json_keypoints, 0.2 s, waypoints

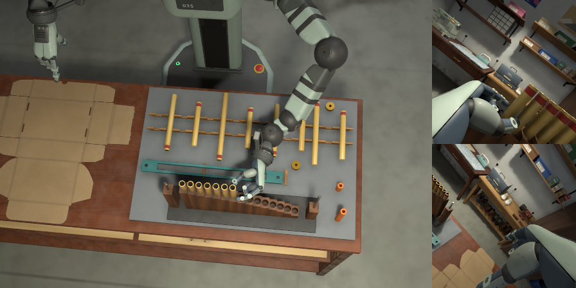R 489 -278 534, 0 0 -100, 100 0 0, 60, tips 13 -11 103, 13 88 104, 5 37 63, -9 34 56. L 692 157 201, 57 -82 -1, -82 -57 1, 14, tips 13 -20 104, 13 -58 105, 6 -37 57, -8 -34 50. Base. Camera 1064 211 1664, -33 -8 -94, -10 99 -5
{"right": {"points": [488.9, -277.8, 654.2, 448.4, -277.8, 534.3, 528.7, -277.8, 534.1], "thumb": [12.7, -10.6, 103.2], "index": [12.8, 87.6, 104.3], "middle": [5.1, 37.0, 62.5], "ring": [-8.6, 33.6, 55.9]}, "left": {"points": [623.3, 254.9, 202.4, 678.0, 146.7, 201.4, 706.1, 166.4, 201.2], "thumb": [12.7, -20.5, 104.2], "index": [12.9, -57.9, 105.3], "middle": [5.9, -36.9, 57.4], "ring": [-8.2, -34.0, 50.4]}, "base": [0.0, 0.0, 0.000]}

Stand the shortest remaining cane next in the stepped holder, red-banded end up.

{"right": {"points": [488.7, -277.7, 654.3, 448.4, -277.6, 534.5, 528.4, -277.7, 534.2], "thumb": [12.5, -10.3, 103.3], "index": [12.7, 89.0, 104.2], "middle": [5.1, 36.9, 62.4], "ring": [-8.6, 33.6, 55.8]}, "left": {"points": [613.3, 270.5, 205.1, 665.8, 161.0, 203.2, 696.5, 182.1, 203.4], "thumb": [12.7, -18.5, 104.3], "index": [12.9, -60.4, 105.4], "middle": [4.9, -36.9, 61.4], "ring": [-8.2, -34.0, 54.4]}, "base": [-0.1, 0.2, 0.000]}
